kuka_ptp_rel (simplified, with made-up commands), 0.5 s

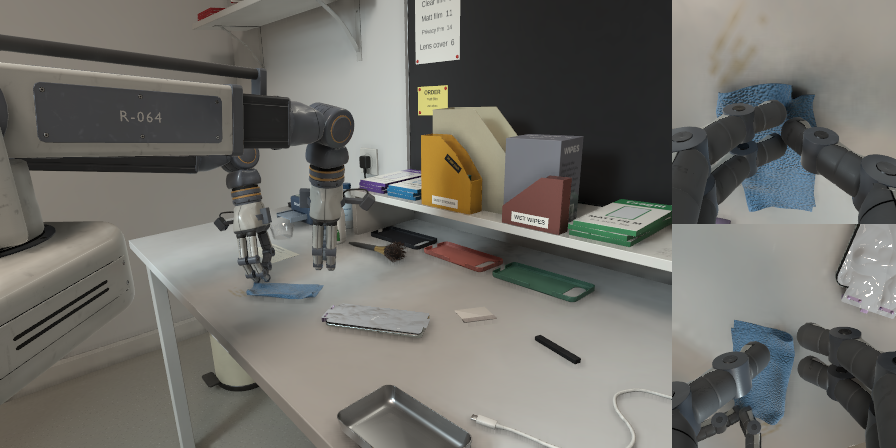R joints 37 83 62 10 -80 134, 470 -431 845, 15 11 -98, -98 -12 -16, 16, tips 0 -18 145, 12 16 146, -12 16 146. L joints -39 80 256 14 -82 -153, 525 -286 788, -18 -16 -97, 97 -18 -15, 0, tips 0 7 144, 12 -7 145, -12 -5 145. Torso joints 636. Camera -303 -602 1138, 94 18 -28, 17 -98 -6

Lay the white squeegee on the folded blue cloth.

R: GRIP(16.7)
L: PTP_REL {A1 -2.22, A2 2.58, A3 -40.3, A4 -5.82, A5 2.57, A6 7.89}
L: GRIP(8.7)
L: SET_thumb({thumb_x 0.0, thumb_y 7.6, thumb_z 0.8})
L: SET_index({index_x 0.0, index_y -7.4, index_z 0.9})
L: SET_middle({middle_x 0.0, middle_y -8.1, middle_z 1.2})
